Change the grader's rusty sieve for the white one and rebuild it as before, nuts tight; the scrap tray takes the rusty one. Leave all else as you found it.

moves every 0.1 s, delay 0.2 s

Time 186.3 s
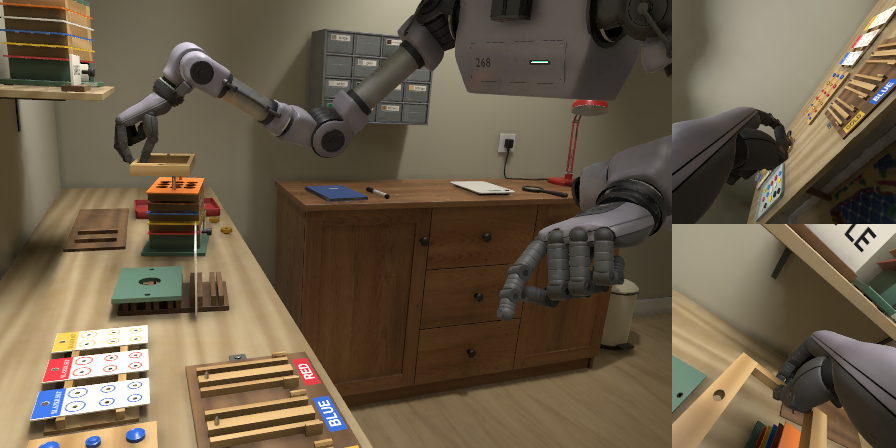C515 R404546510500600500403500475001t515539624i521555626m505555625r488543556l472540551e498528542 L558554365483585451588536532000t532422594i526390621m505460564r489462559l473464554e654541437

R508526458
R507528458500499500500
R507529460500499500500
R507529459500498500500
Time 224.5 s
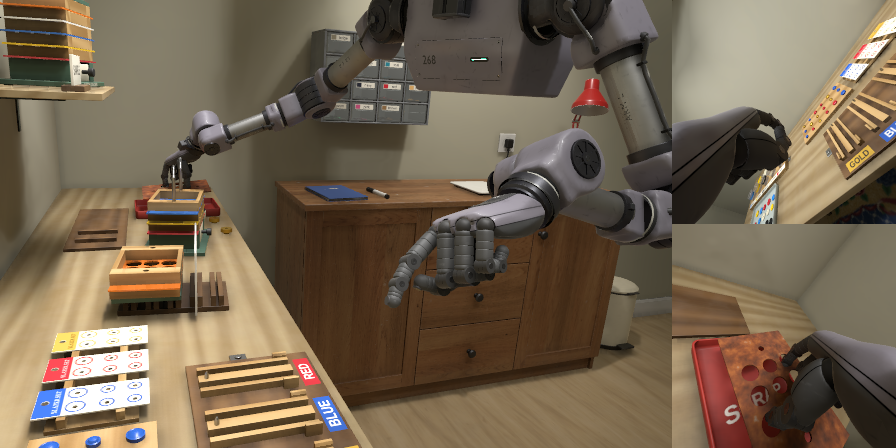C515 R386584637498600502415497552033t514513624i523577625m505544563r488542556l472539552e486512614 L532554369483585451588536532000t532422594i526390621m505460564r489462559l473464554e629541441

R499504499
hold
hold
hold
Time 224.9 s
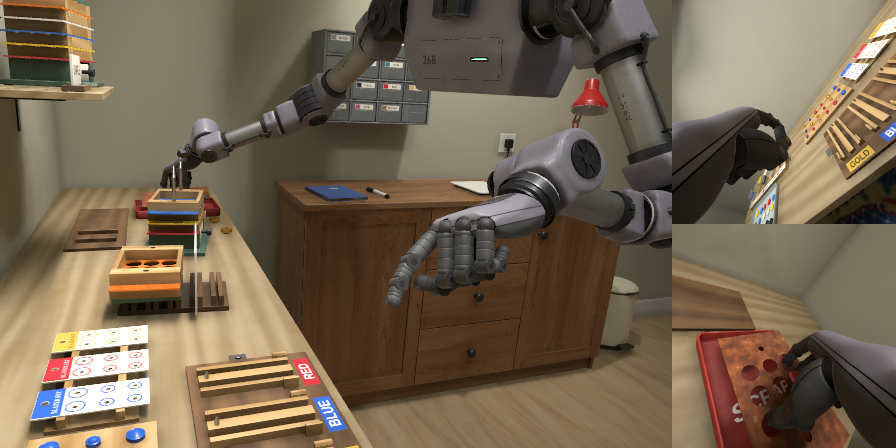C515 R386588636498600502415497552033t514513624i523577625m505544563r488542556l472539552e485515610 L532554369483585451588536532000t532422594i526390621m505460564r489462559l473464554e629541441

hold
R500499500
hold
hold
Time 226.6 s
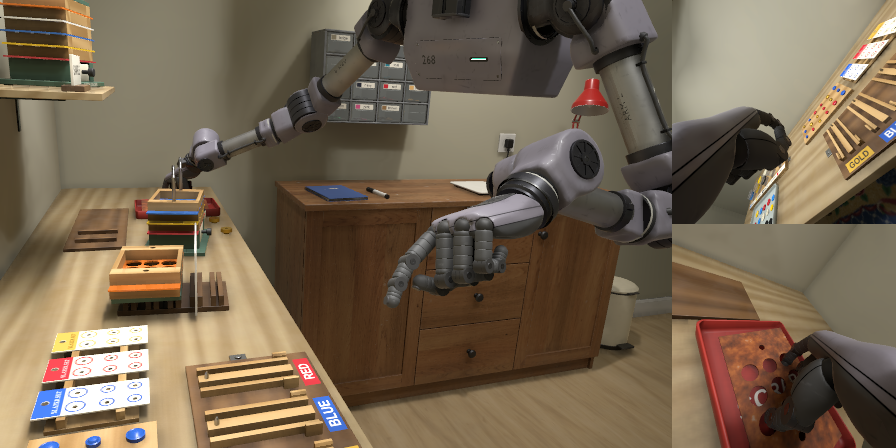C515 R386596636498600501415498553036t515511624i524581626m505544563r488542556l472539552e482519603 L532554369483585451588536532000t532422594i526390621m505460564r489462559l473464554e629541441

Rm500500506r500498506l500499505
R501500500t501496500m500500506r500499506l500499505
R501491500t501497500m500500505
R500481500t501499500m500500504r500500503l500500502
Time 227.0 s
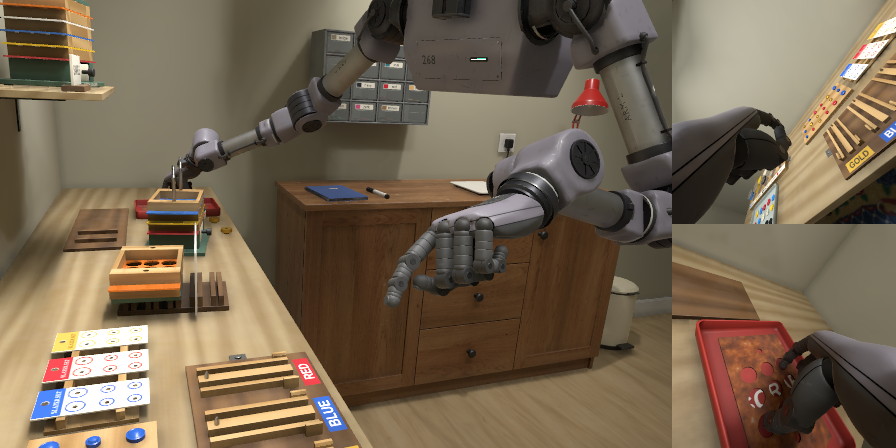C515 R386596636498600501415498553042t514507624i524584626m505544569r489540562l473538556e483519603 L532554369483585451588536532000t532422594i526390621m505460564r489462559l473464554e629541441

R499477501t500502500m500500503
R499480500t500503500
R500489499
hold
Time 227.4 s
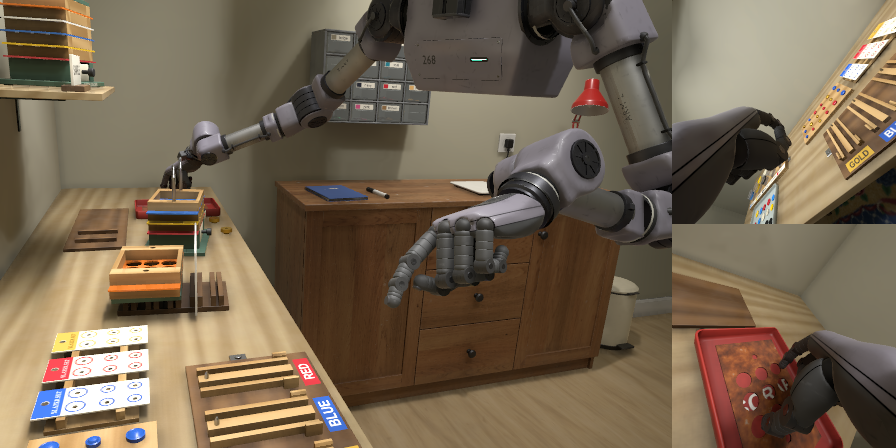C515 R386588636498600501415497553043t515506624i524585626m505544574r489540566l473538559e486515611 L532554369483585451588536532000t532422594i526390621m505460564r489462559l473464554e629541441

hold
hold
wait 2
R501500501
hold
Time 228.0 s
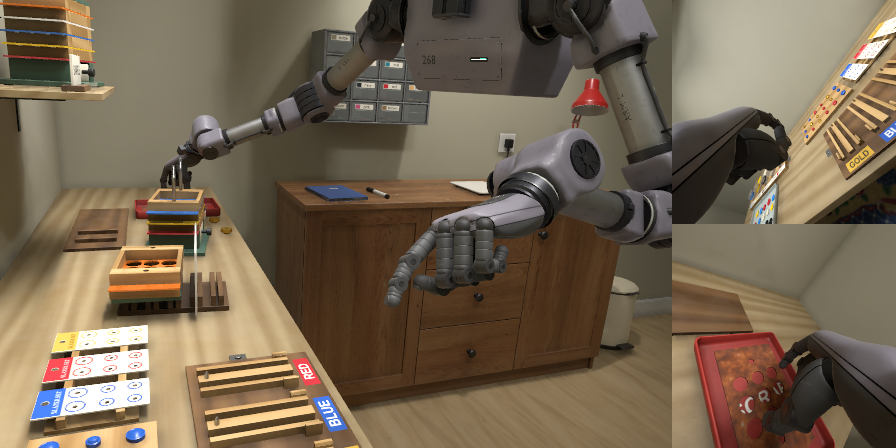C515 R386586636498600501415498553042t515508624i524585626m505544574r489540566l473538559e486514612 L532554369483585451588536532000t532422594i526390621m505460564r489462559l473464554e629541441

hold
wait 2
Rt500498500i500503500m500500504
Rt499492501i501510501m500505523
Rt500485500i501515500m500525542
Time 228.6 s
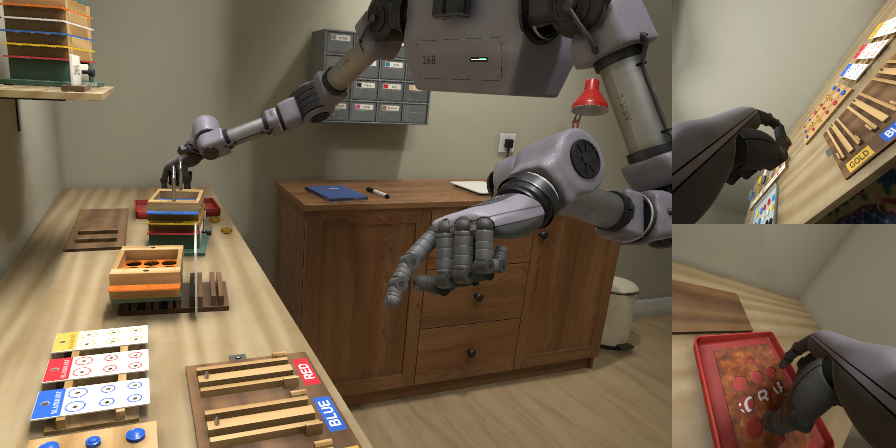C515 R386586636498600501415498553043t515507624i524586626m505543577r489540566l473538559e486514612 L532554369483585451588536532000t532422594i526390621m505460564r489462559l473464554e629541441

Rt500483498i501514499m500549543
Ri501511498m500551528
Rm500537508
Rm500520500
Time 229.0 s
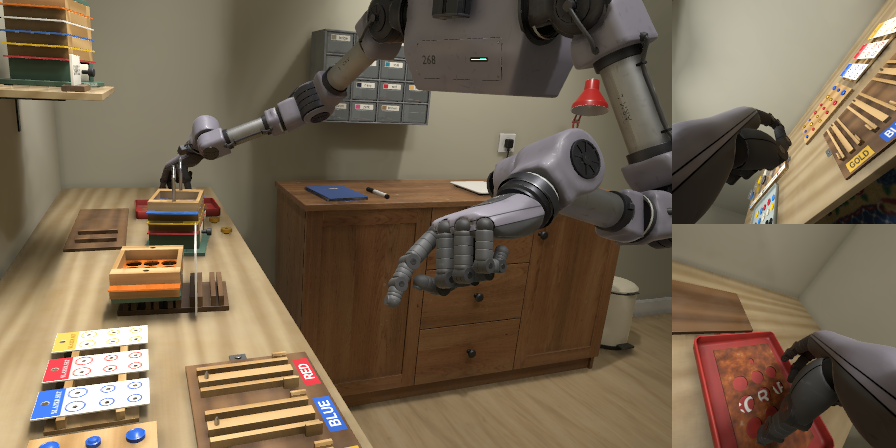C515 R386586636498600501415498553090t515490623i526603625m505586625r489540566l473538559e486514612 L532554369483585451588536532000t532422594i526390621m505460564r489462559l473464554e629541441

Rt500499500m500509499
hold
hold
hold
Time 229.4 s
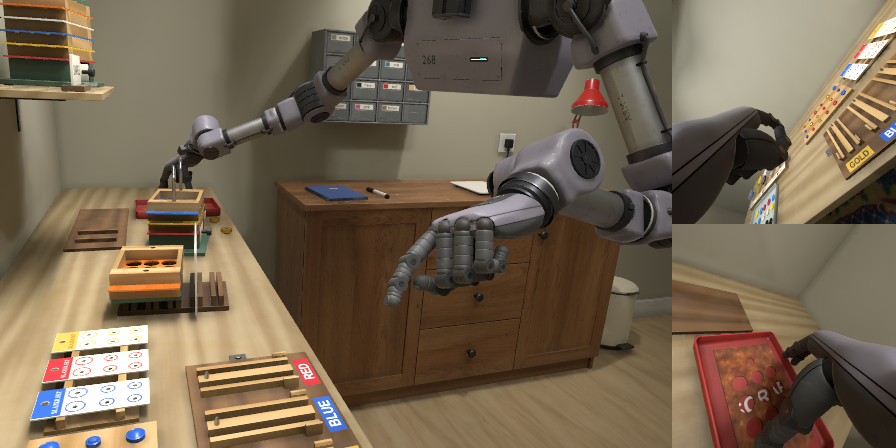C515 R386586636498600501415498553096t515488623i526606624m505606625r489540566l473538559e486514612 L532554369483585451588536532000t532422594i526390621m505460564r489462559l473464554e629541441

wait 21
R500500497501499500500t500503501i500498501m500499500
R497495484503495498500t500509501i499493501m500496500
R495488469505490496500t500512501i499490501m500492500
R494482460507487496500t500512500i499489500m500490500
R495479456509485496500t500511500m500489500
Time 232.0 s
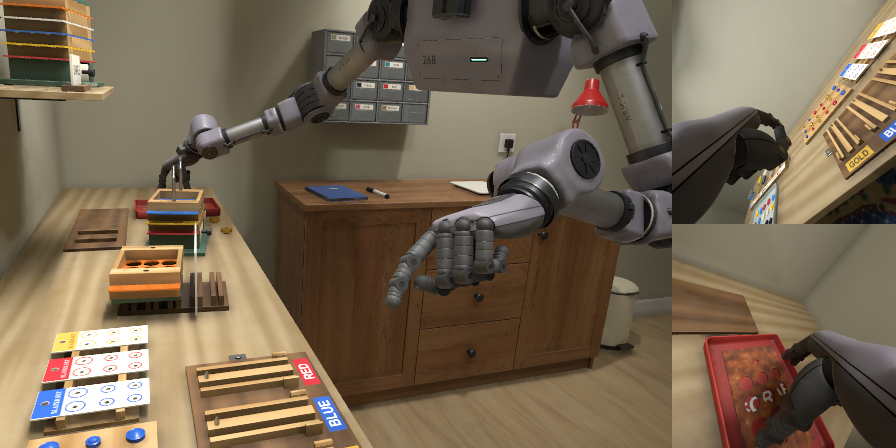C515 R385584629500600505411498546089t515496624i525598627m505602625r489540566l473538559e486514612 L532554369483585451588536532000t532422594i526390621m505460564r489462559l473464554e629541441

R497477454510485496500t500511500i499494499m500489500
R499474454510486497500t500511500i499493500m500489500
R502471454510487498500t500511500i499490500m500489500
R505471456510489499500t500511500i499490500m500489500
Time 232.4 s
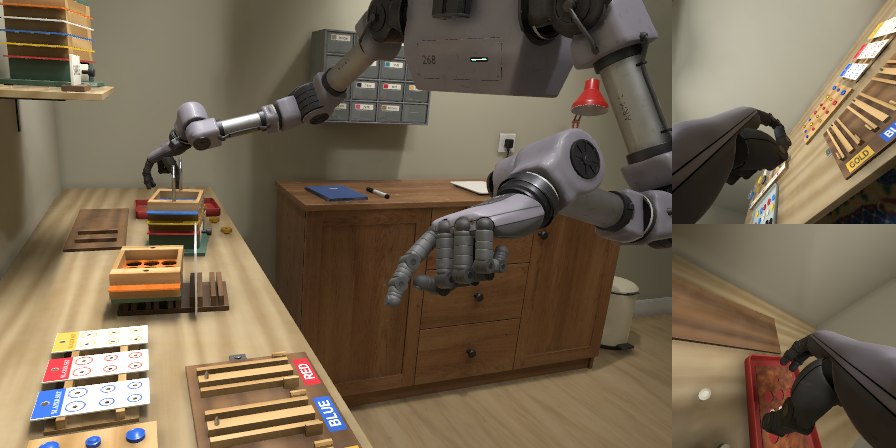C515 R383572608503597522403497523061t515511624i524587625m505586625r489540566l473538559e486515611 L532554369483585451588536532000t532422594i526390621m505460564r489462559l473464554e629541441

R508470457509490500500t500510500i499489500m500489500
R511469457508492502500t500509500i499489500m500489500
R514469459507494503500t500509500i499489500m500489500
R517471461505496503500t500498500i500499500m500499500
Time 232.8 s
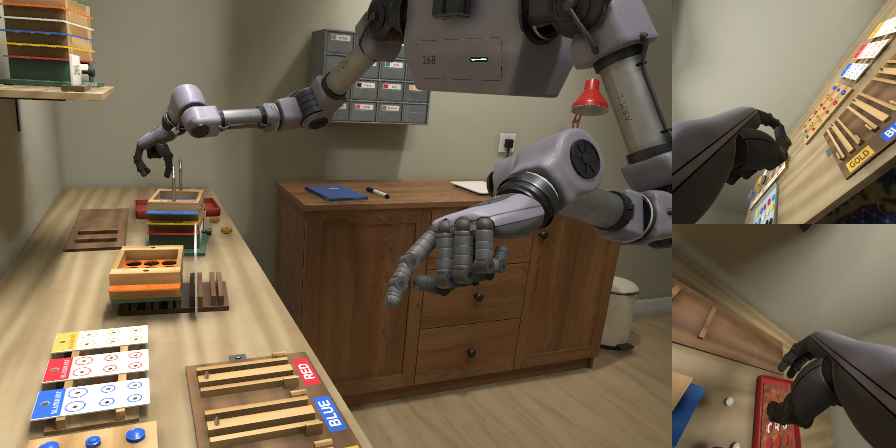C515 R386560592498594534401494510038t515522624i523575626m505574625r489540566l473538559e486519607 L532554369483585451588536532000t532422594i526390621m505460564r489462559l473464554e629541441

R519471460502498504500t500504499i500497499m500498499r500500499
R520473461500499504500t500499500i500498500m500499500r500500501
R523474460497500504500t500503500i500495500m500496500
R524477459494500504500t500503501m500496501r500500501
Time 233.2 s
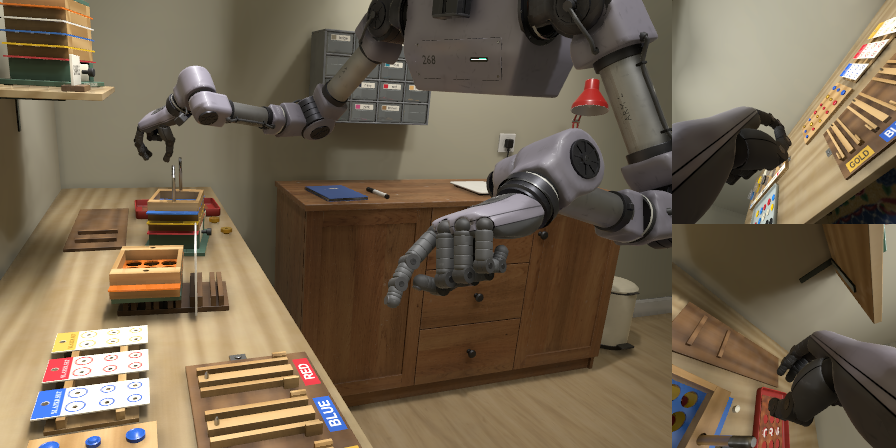C515 R393547574491592538401488506029t515526624i523570625m505569625r489540565l473538559e488526600 L532554369483585451588536532000t532422594i526390621m505460564r489462559l473464554e629541441

R524482458491500502500t500504500m500499500r500500499
R523486457489498500500t501511498i500495499m500495499r500500497l500500498
R522493456488496499500t500501500i500499500m500499500r500501500l500500501
R522500455488494499500r500500501l500500501
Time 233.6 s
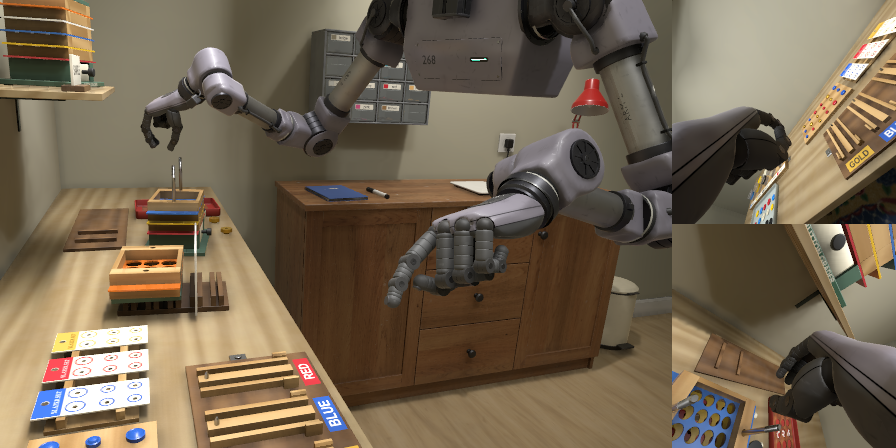C515 R403539556486595527401484506021t515530624i522566625m505566625r489540565l473538559e490535587 L532554369483585451588536532000t532422594i526390621m505460564r489462559l473464554e629541441

R521511456488492498500t499495501
R520521460490491497500
R520530465491492497500t500499500
R520535470493493497500
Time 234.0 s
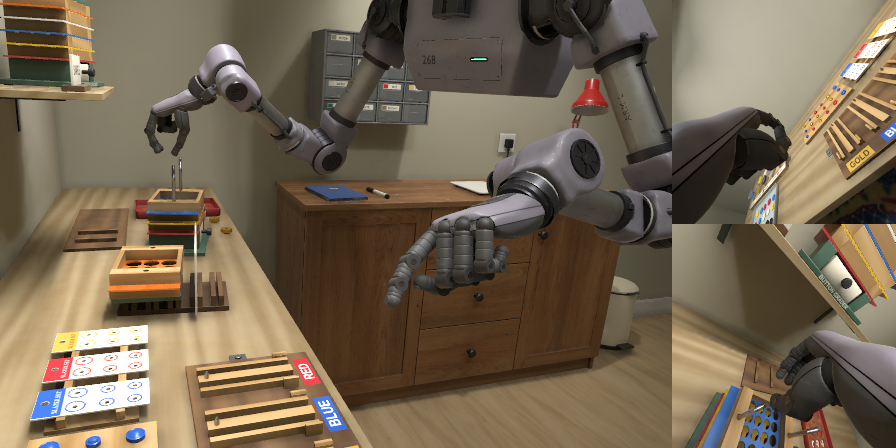C515 R412543536486599509401487498022t515529624i522565625m505565625r489540566l473538560e498543572 L532554369483585451588536532000t532422594i526390621m505460564r489462559l473464554e629541441

R518535476495494498500
R514529483496496499500
R508517491497498499500
hold
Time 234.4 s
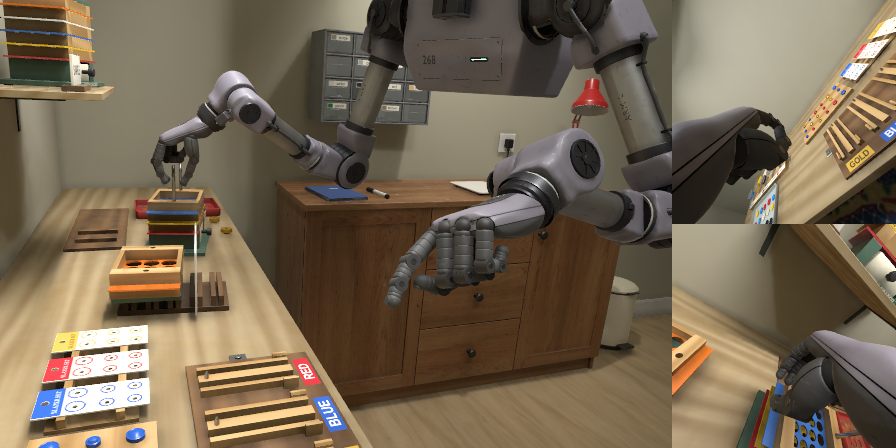C515 R419557524489599500401489490022t515528624i522565625m505565625r489540566l473538560e511549564 L532554369483585451588536532000t532422594i526390621m505460564r489462559l473464554e629541441

R500500500
hold
B500501501
B500509506
